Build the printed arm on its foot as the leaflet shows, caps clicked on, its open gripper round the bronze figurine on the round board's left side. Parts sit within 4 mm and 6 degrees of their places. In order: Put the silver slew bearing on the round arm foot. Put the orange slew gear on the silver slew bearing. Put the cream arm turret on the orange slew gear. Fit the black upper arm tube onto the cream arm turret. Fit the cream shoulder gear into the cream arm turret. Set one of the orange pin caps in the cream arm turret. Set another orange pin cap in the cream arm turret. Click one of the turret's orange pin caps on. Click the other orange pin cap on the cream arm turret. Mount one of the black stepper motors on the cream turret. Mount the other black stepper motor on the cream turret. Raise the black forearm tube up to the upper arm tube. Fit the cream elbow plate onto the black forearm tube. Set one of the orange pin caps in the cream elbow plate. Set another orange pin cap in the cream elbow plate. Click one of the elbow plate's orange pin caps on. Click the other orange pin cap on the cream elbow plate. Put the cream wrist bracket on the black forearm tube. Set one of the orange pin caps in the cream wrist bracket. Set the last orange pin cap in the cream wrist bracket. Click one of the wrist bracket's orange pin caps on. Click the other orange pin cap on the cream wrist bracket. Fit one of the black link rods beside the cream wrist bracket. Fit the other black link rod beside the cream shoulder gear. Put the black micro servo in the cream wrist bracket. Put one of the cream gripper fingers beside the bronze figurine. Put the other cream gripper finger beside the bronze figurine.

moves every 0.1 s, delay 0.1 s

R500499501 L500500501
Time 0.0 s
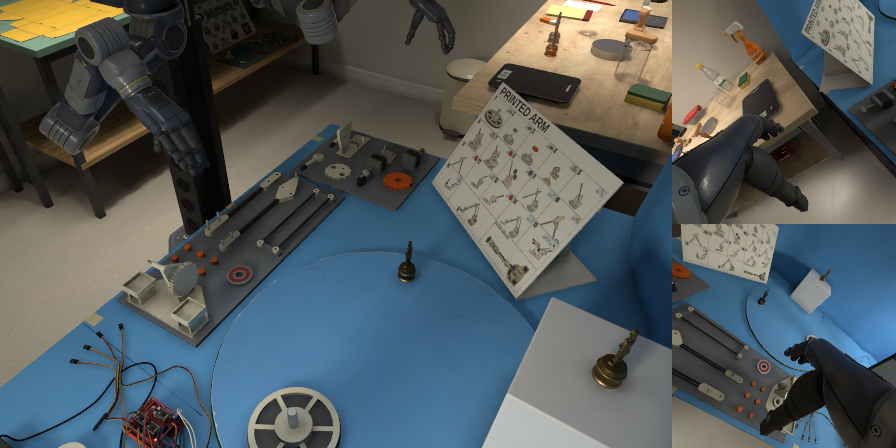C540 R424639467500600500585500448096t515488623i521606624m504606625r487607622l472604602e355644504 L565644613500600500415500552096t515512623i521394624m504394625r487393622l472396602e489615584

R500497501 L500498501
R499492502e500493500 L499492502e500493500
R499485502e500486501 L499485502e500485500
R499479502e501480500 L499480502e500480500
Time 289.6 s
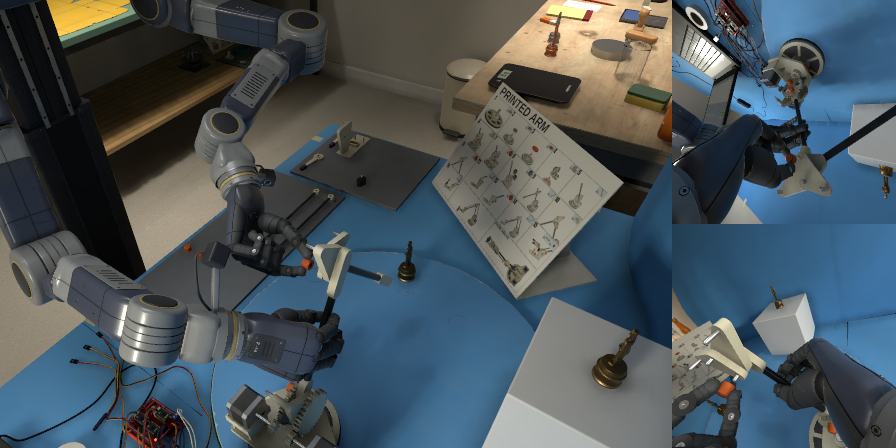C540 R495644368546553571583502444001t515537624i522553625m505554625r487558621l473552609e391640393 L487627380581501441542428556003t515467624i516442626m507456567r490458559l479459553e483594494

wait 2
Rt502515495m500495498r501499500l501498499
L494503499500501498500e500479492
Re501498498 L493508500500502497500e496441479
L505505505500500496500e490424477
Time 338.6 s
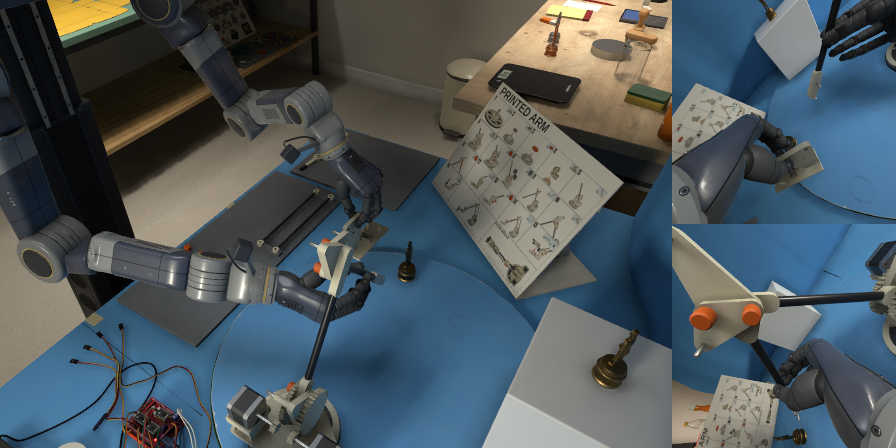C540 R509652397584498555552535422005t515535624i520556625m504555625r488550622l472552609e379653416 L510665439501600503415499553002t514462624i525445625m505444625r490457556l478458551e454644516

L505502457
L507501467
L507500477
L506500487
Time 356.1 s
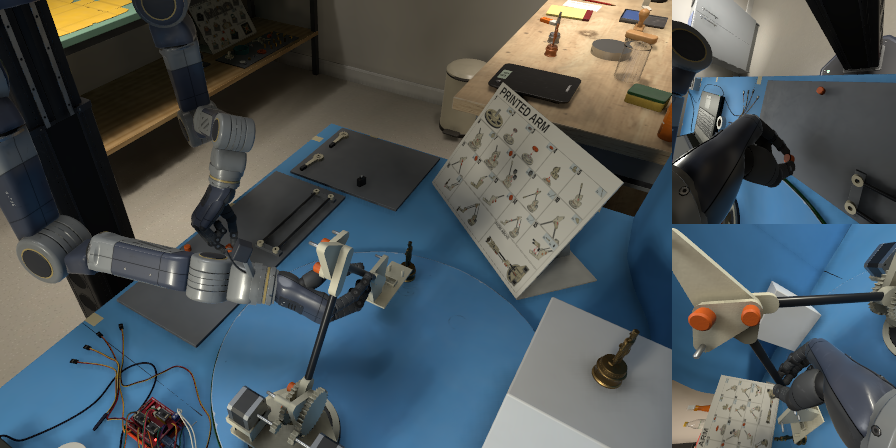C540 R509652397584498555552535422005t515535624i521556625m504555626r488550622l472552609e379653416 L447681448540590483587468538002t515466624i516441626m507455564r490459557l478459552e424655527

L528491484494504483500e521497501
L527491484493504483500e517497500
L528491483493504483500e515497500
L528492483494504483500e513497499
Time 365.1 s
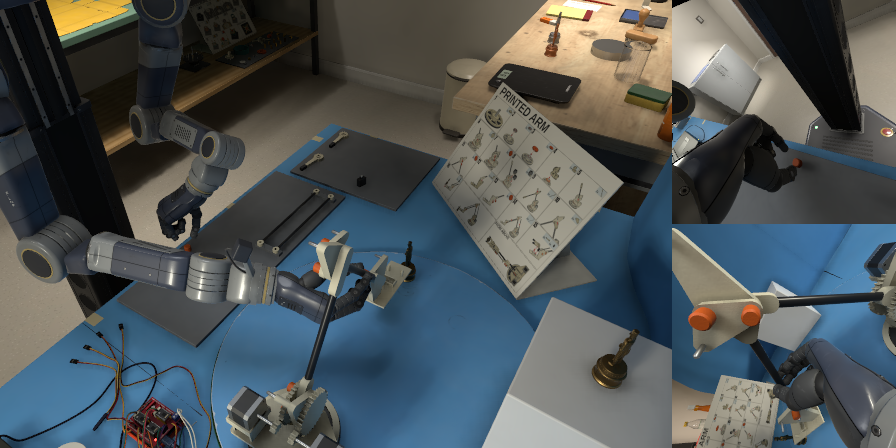C540 R509652397584498555552535422005t515535624i521556625m504555626r488550622l472552609e379653416 L416691467500600500598500521013t515473624i516434625m506456574r490460566l479461559e394653523

L500515500
L499512500
L499508500
L499505501
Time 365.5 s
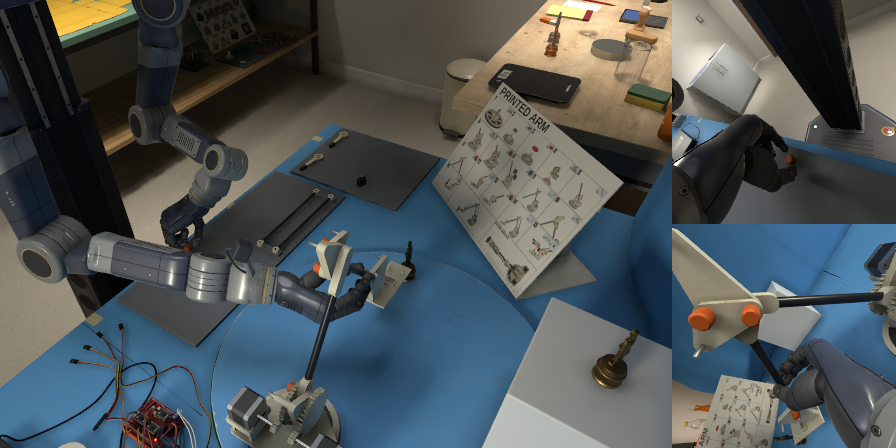C540 R509652397584498555552535422005t515535624i521556625m504555626r488550622l472552609e379653416 L416698467499600500598501521013t515473624i516434625m506456574r490460566l479461559e393653523

L500502501
hold
Li499500500
hold
Lt500496500i499503500
Lt500495500i500504500
Li500505500
Lt501494500i501506500
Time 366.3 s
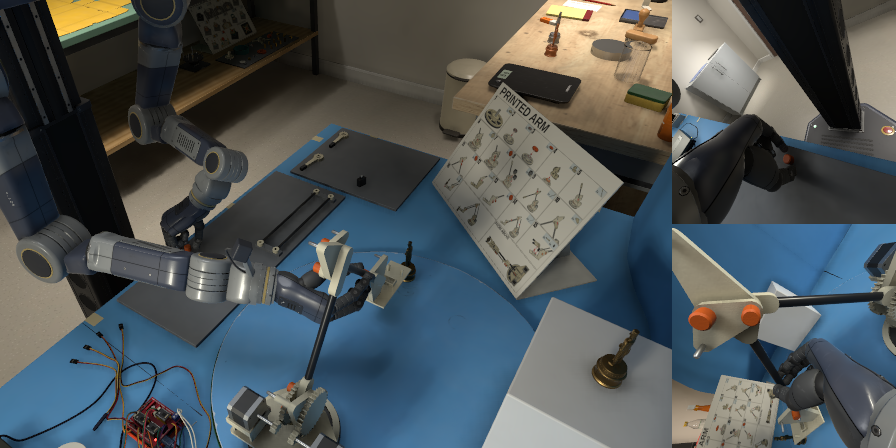C540 R509652397584498555552535422005t515535624i521556625m504555626r488550622l472552609e379653416 L416698467499600500598500521011t514472625i515435626m506456574r490460566l479461559e393653524

Lt501493500i501507500
Lt501493499i501508499
Lt500494499i501509499
Lt500495500i501509499
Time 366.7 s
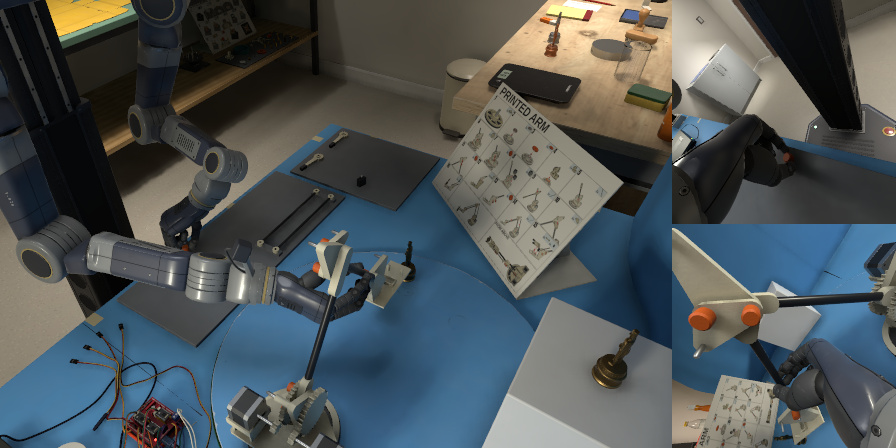C540 R509652397584498555552535422005t515535624i521556625m504555626r488550622l472552609e379653416 L415698467499600500598501521003t515465624i515437627m506456574r490460566l479461559e393653523

Lt500498499i501507498
Lt501494498i502510497m500500498r500500499l500499499
Lt501490496i502515495m500500497r500500497l500500497
Lt501489497i502516495l501500497
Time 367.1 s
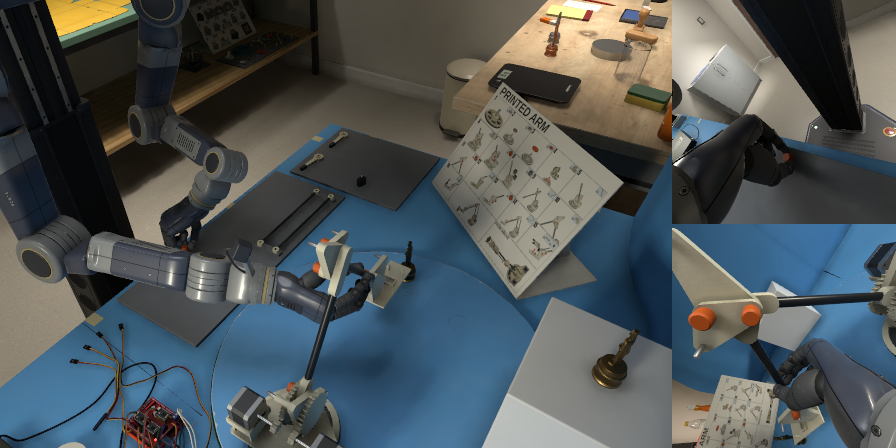C540 R509652397584498555552535422005t515535624i521556625m504555626r488550622l472552609e379653416 L415698466498600500598502521002t515464624i515438627m506456573r490460565l479461558e393653523

Lt501490497m500500497r500500497l501500497
L502501501i503516495m500500497r500500497l501499497
L502498501
L502492501m500500497r500500497l500500498
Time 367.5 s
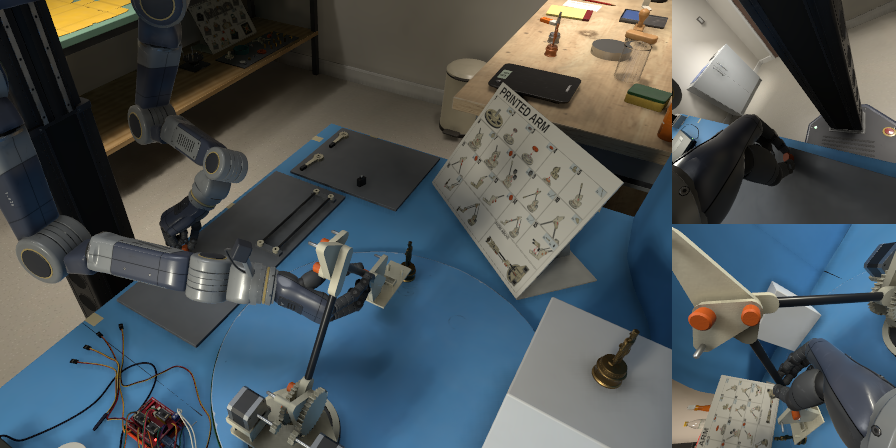C540 R509652397584498555552535422005t515535624i521556625m504555626r488550622l472552609e379653416 L416698467499600500598501521002t515465624i516440626m506456570r490460561l479460555e393653524

L501486500t501489496m500500497r500500497l500500498
L504482498498501497500
L509480495497501494500t501488496i501513495m500500497r500499498l500499498
L516483491496501492500
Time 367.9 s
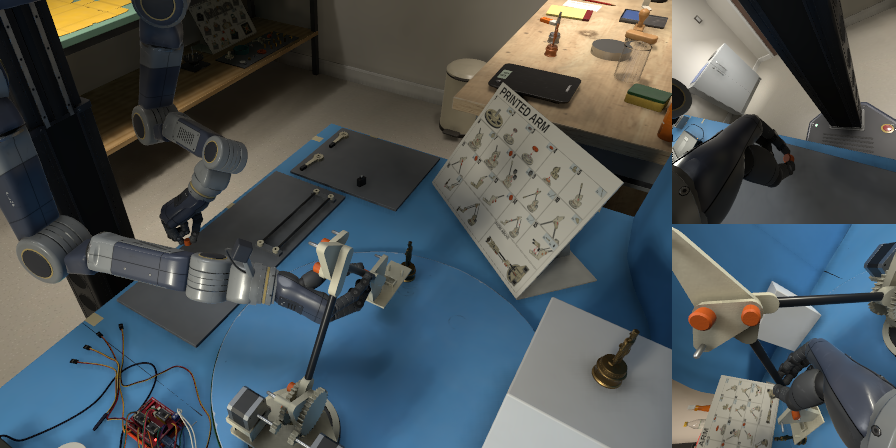C540 R509652397584498555552535422005t515535624i521556625m504555626r488550622l472552609e379653416 L420689465505600497598495520002t515466624i516441626m506456566r491460558l479460552e397653524

L523486488494501489500m500500497r499499499
L528489486493501486500
L530492484492501484500i502512496m500499498r499499499l500499499
L532493483492502484500
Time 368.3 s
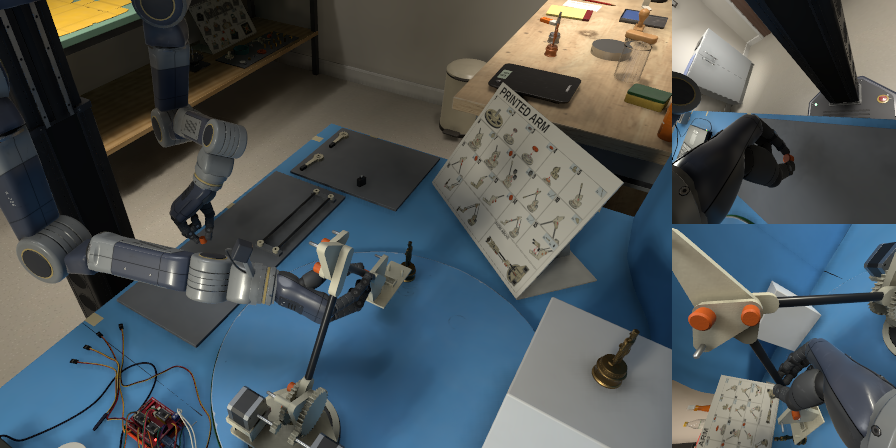C540 R509652397584498555552535422005t515535624i521556625m504555626r488550622l472552609e379653416 L431685458523596488596479520002t515466624i516441626m506455564r490459557l479459552e407655525

L532493483492502484500
L532493483491502484500t502487496r500498499
L532493483491502484500
L533493483492501483500
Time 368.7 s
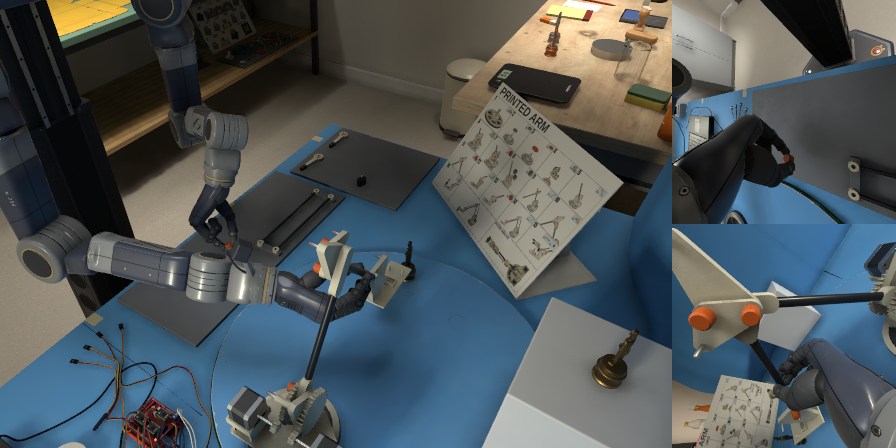C540 R509652397584498555552535422005t515535624i521556625m504555626r488550622l472552609e379653416 L449681449548584474588457521003t515465624i516441626m506455563r490457556l478458551e416656526

L533494483492501483500
L532494483491502484500e510499502
L532494483491502484500
L533494484492501483500
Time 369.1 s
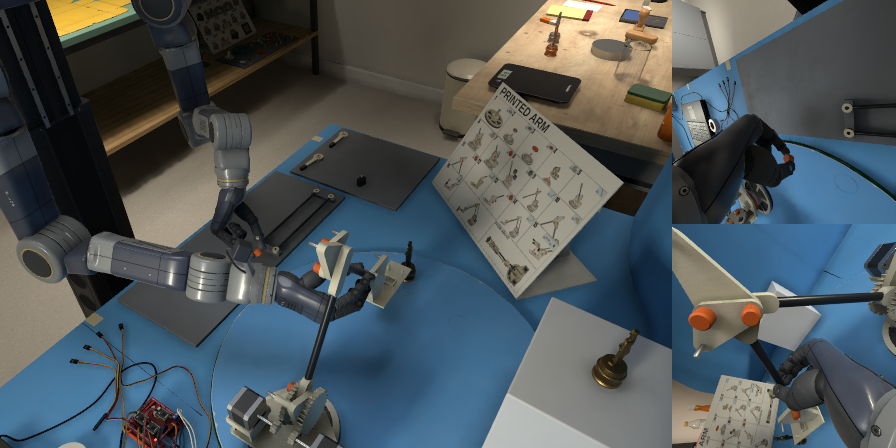C540 R509652397584498555552535422005t515535624i521556625m504555626r488550622l472552609e379653416 L465678440566566463575439526003t515466624i516441626m506455563r490457556l478458551e421655526

L533494483492502483500
L533494483491502484500
L533494483491502484500
L533494483492502483500
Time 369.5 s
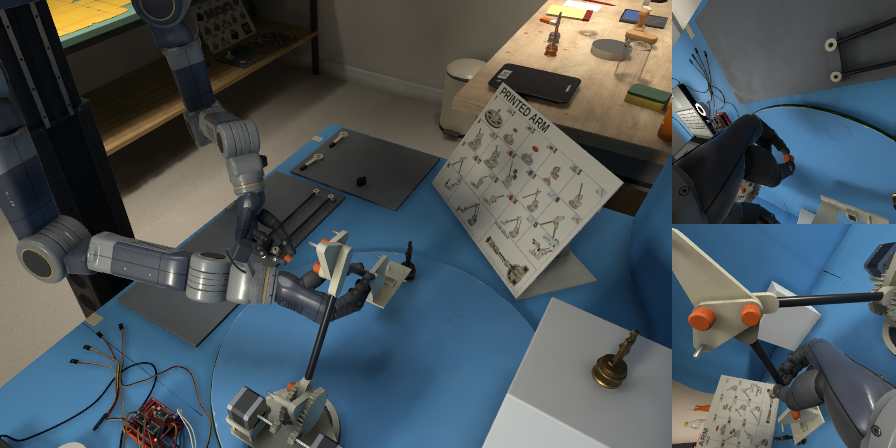C540 R509652397584498555552535422005t515535624i521556625m504555626r488550622l472552609e379653416 L478675433577545455561428532003t515466624i516441626m506455563r490457556l478458551e425655526

L533494483492502483500
L533494482491501484500
L533495482491501484500
L532495483492502486500
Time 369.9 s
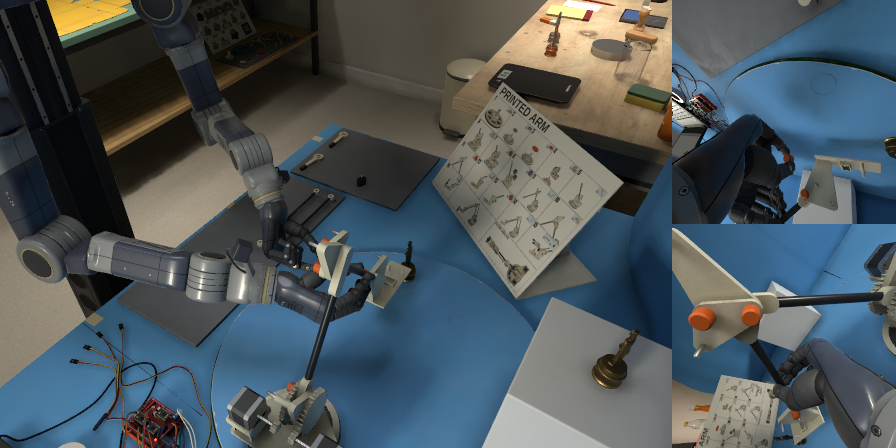C540 R509652397584498555552535422005t515535624i521556625m504555626r488550622l472552609e379653416 L494672424584519449543419540003t515466624i516441626m506455563r490457556l478458551e430654526

L530496485494502488500
L525497487495501491500
L519498489497501494500
L512499493
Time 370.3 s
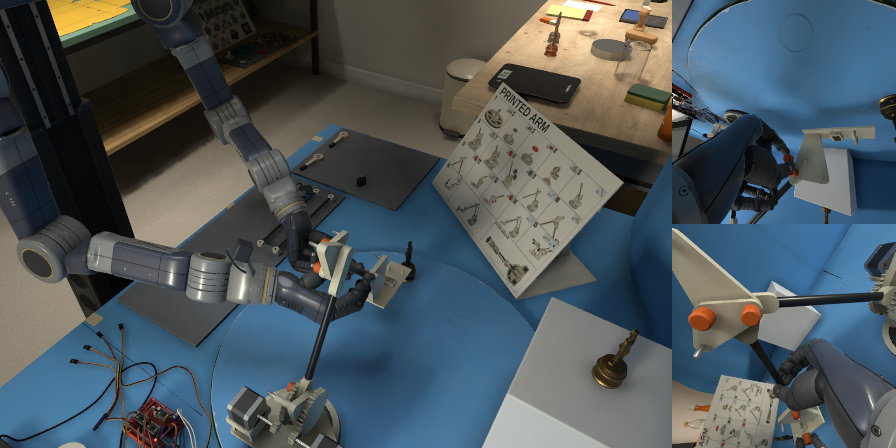C540 R509652397584498555552535422005t515535624i521556625m504555626r488550622l472552609e379653416 L506670418584503447532417546003t515466624i516441626m506455563r490457556l478458551e439652524

L506500497499500499500
L502500499
hold
hold
